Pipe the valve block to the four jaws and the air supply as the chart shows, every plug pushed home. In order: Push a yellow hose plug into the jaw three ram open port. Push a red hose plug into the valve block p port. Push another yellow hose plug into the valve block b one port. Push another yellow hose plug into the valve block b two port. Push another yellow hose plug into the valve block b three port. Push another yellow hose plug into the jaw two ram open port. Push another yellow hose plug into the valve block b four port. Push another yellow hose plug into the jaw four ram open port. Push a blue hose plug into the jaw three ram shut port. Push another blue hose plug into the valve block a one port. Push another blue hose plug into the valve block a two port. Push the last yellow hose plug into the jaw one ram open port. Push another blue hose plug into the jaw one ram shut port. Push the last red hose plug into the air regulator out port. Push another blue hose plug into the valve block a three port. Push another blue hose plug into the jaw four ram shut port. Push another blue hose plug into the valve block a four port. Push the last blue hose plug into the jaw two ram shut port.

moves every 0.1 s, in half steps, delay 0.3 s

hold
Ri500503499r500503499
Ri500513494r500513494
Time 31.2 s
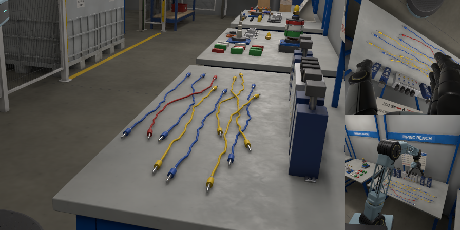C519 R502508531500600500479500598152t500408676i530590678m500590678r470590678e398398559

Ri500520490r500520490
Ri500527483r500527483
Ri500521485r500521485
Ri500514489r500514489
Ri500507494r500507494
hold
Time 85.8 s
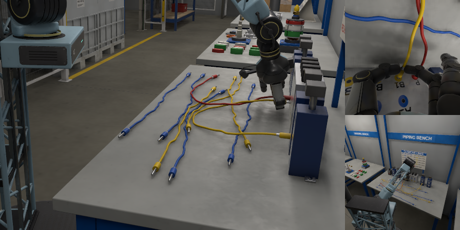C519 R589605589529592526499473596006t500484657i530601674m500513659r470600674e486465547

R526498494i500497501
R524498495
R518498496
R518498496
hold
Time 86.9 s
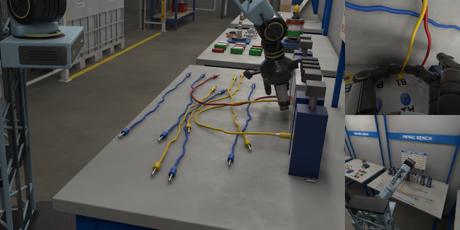C519 R592605588529592526499473596006t500484657i530595676m500513659r470595676e488466547

R505498498t500515491i500501500m500475484r500501499
R498498499t500509495i500511494m500485491r500512494
Rt500499499i500517491m500499498r500523486
R497496498t500494501i500521487m500507501r500521487
R488486493t500494501i500518487m500507501r500516489
R474472485500502500500t500494501i500513489m500507501r500510492
R453460473499508502500t500498501m500503501r500506495
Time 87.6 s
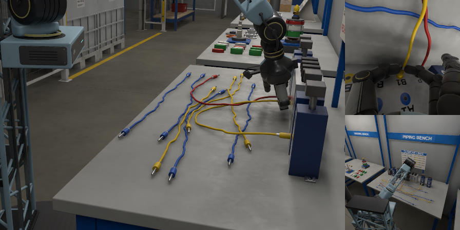C519 R592605588529592525499474596010t500482657i530612667m500515659r470614665e487466547

R434458458499516502500i500504497m500501500
R419466440496526502500m500499500
R409476425495534504500
R408486416495540504500
R410492408497540505500
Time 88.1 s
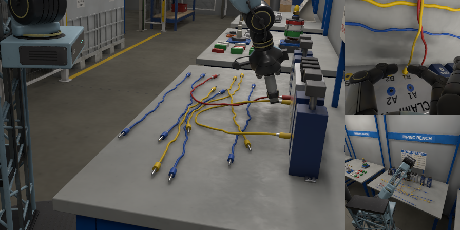C519 R578596579532593520511475596020t500477658i530626656m500521660r470624657e475452547

R415498403496540507500
R418502401496540507500
R422504403496540507500
R421504400496540507500
R421504400496540507500
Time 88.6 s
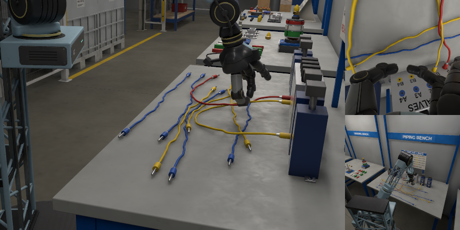C519 R555594554533594506546479586019t500478658i530625657m500520660r470624657e461438552

R421504400495540509500t500500499
R421506400497540510500
R424504399498540508500
R422504398498540508500
R421506400498540508500
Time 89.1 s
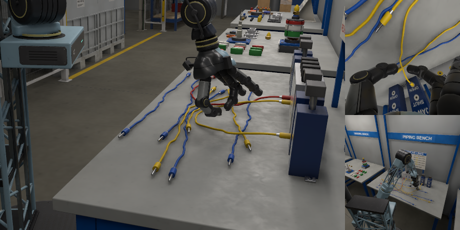C519 R534595527527596492576484564019t500478658i530625657m500520660r470624657e455433554

R421508400498540508500
R422508398499542506500
R424514399501540507500
R426520403501538507500
R435526415501532507500
